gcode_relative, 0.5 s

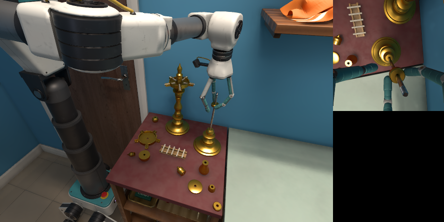R 628 139 243, 3 10 -99, 64 76 10, 34, tips 0 -30 200, 22 27 199, -6 2 196. Camera 619 -445 638, -24 76 -60, 95 30 -1

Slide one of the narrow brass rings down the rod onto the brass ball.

G91 G1 X-0.4 Y0.6 Z-63.4 A4.2 B-9.5 C-1.3 S18.8
